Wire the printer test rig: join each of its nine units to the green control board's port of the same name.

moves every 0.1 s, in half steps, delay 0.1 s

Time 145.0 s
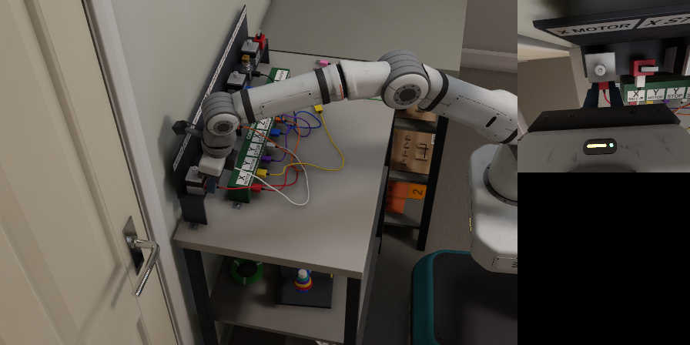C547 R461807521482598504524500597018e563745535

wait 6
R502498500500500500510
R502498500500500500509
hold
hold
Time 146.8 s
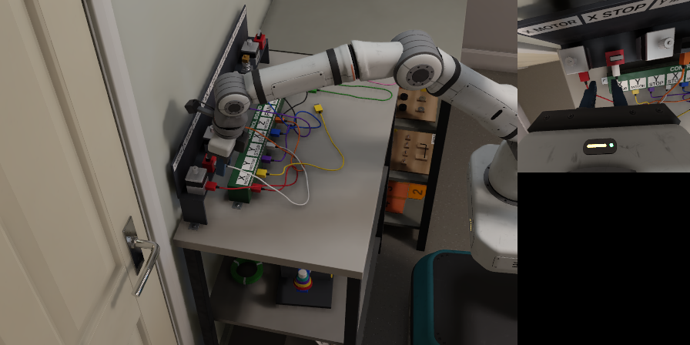C547 R471801534483598507537500593027e572733541

R565498594500530500500
R567498595500530498500
R566500592500532498500
R566500592500532498500
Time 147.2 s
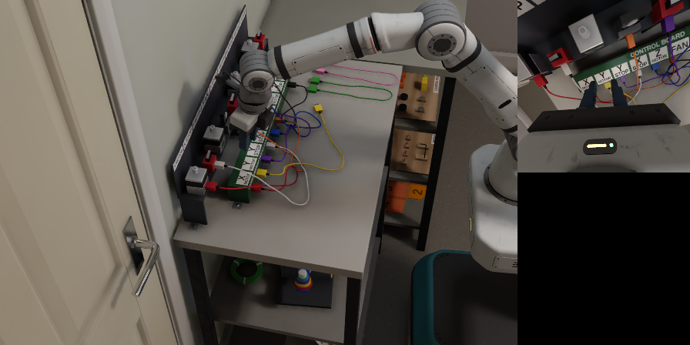C547 R484801553485598510557500582027e583723549

R566500592500530500500
R566500592502530500500
R566504592502530498500
R566508592500530498500
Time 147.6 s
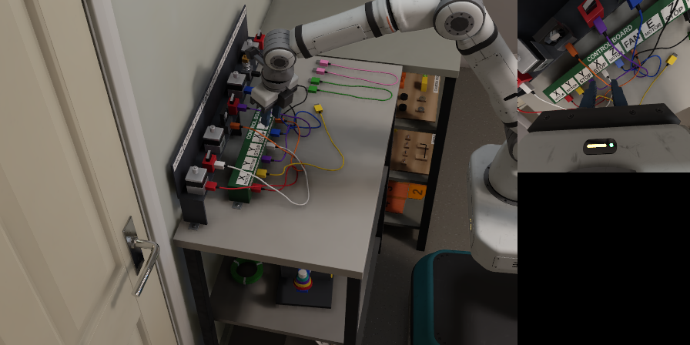C547 R498801573488598513573500568027e593716555

R565510594500530500500
R566508592500530500500
R566510592500530498500
R564514592500530498500
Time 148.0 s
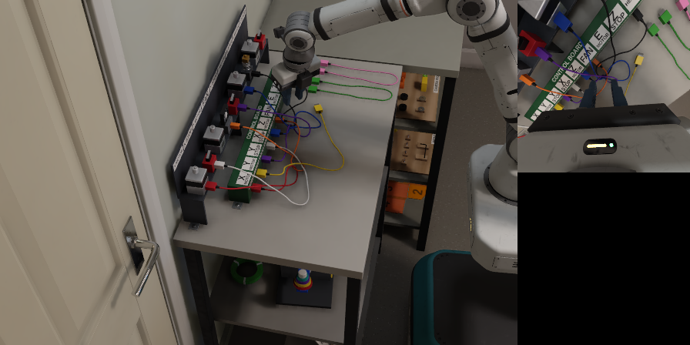C547 R511803592491598515586500551027e600713561

R562522590500532500500
R554536575502530500500
R542552557502528500500
R526554535500520498500
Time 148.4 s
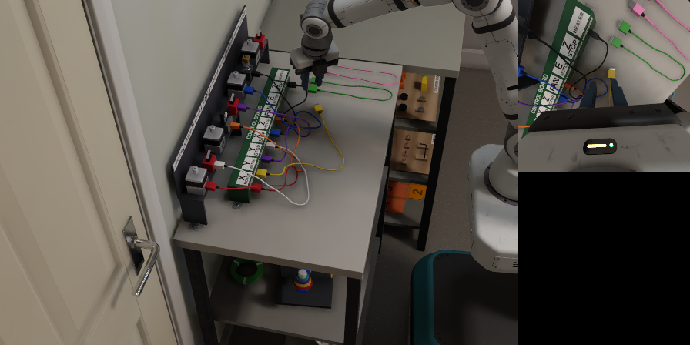C547 R522811608494598517595500531027e602713567

R514540520500514498500
R507522509
hold
R500502500
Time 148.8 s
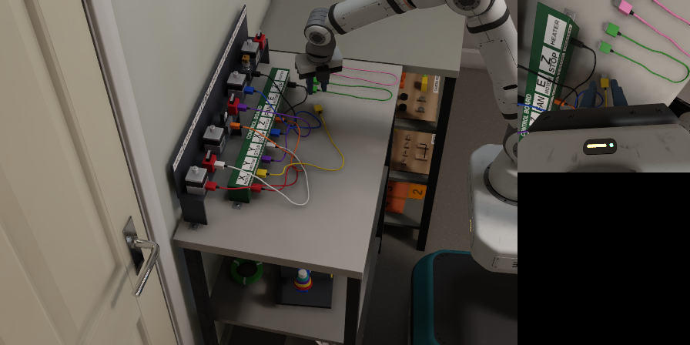C547 R524817611496598517597500525027e600714569

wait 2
R500498500
hold
R500498500
R500498500
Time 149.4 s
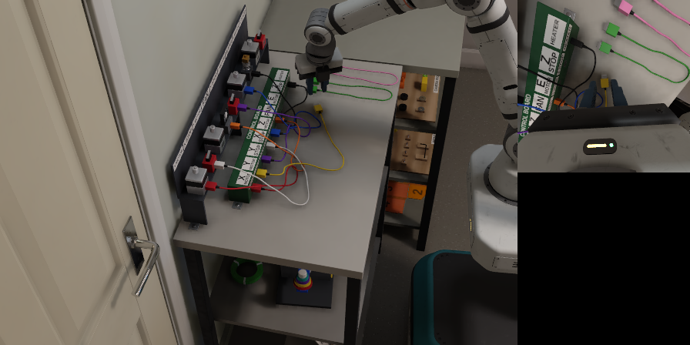C547 R524816611496598517597500525027e600714569

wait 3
R503508494500502500500
R503520488
R504536482500502500500
R506548483500502500500
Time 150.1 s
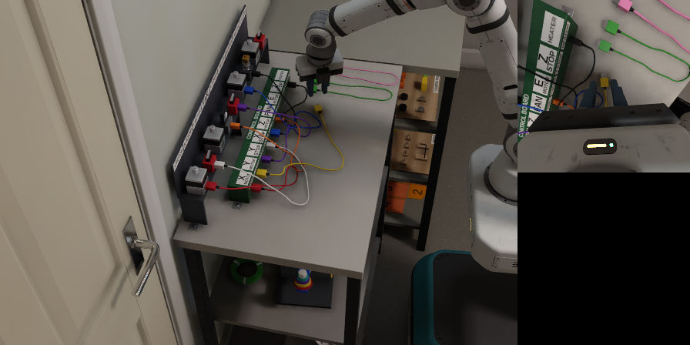C547 R524819609496598517597500524027e599715568

R505548489
R503540494
R500528498
R500518500
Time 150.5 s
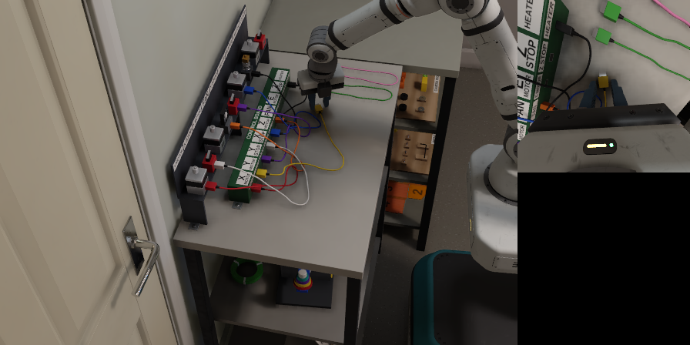C547 R525828607496598517597500523027e596716569

R500510500
hold
hold
R500498500500502500473
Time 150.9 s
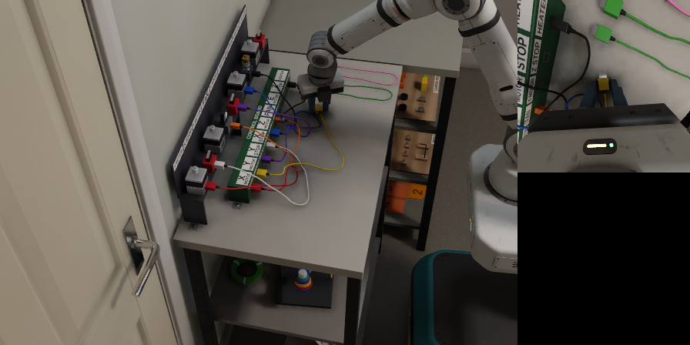C547 R525830607496598517597500523027e595717569

hold
hold
hold
hold
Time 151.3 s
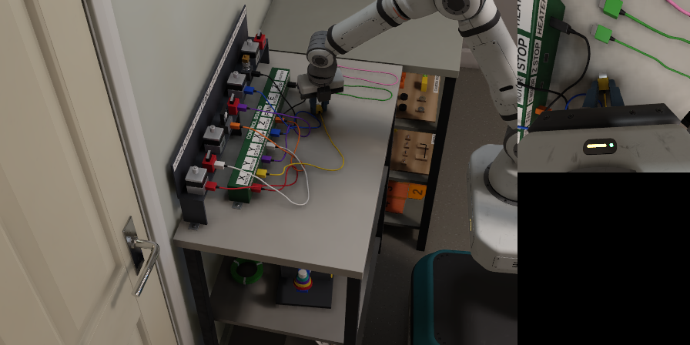C547 R525830607496598517597500522018e595717569

hold
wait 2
R500482498500498500500
R500460498500496500500
R503432492500486500500
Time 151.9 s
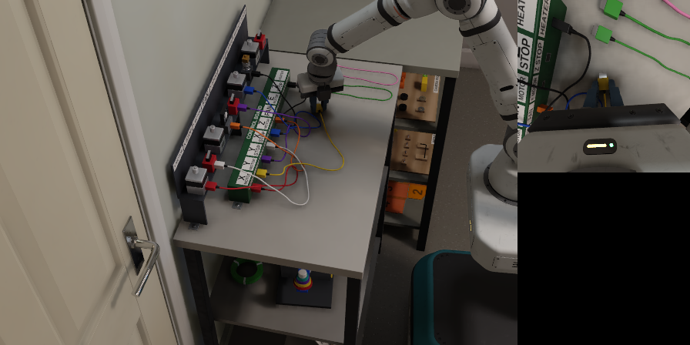C547 R525826607496598517597500524018e597716569

R502414486500474500500
R501398478502466500500
R496398469502464500500
R476424449500462500500
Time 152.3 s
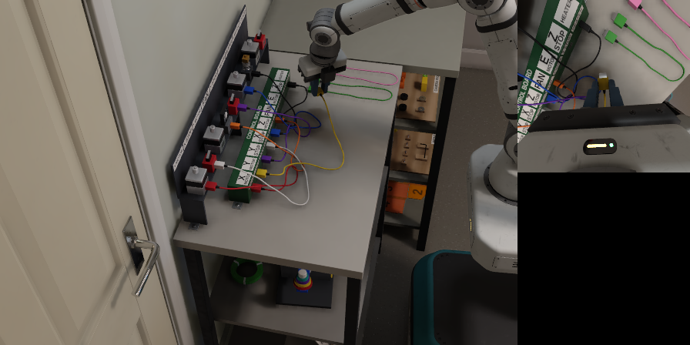C547 R525807603492598517590500544018e608710563

R455458424500460500500
R438486410500460500500
R435496406500462500500
R435500406500464502500
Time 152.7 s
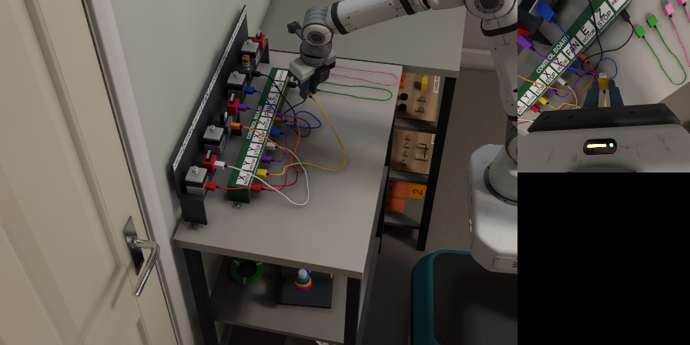C547 R514801586488598515574499568018e605710558

R435500406500464502500
R435498406500462502500
R432498407500462502500
R430502409500464502500
